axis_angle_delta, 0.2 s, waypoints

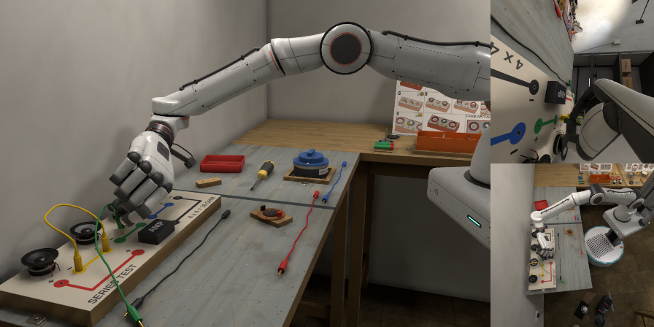R 863 42 871, 65 40 -65, -47 88 8, 0, tips 25 51 154, 26 78 158, 9 64 90, -15 61 80, -31 59 73. Base. Camera 641 865 1232, -4 -96 -29, -100 4 -2

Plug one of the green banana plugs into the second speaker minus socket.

position: 0.3 0.3 -0.8; gripper: 0.0; thumb: 0.1 0.4 -0.2; index: 0.1 -0.4 -0.2; middle: 0.0 0.0 0.0; ring: 0.0 0.0 0.0; little: 0.1 0.0 0.0
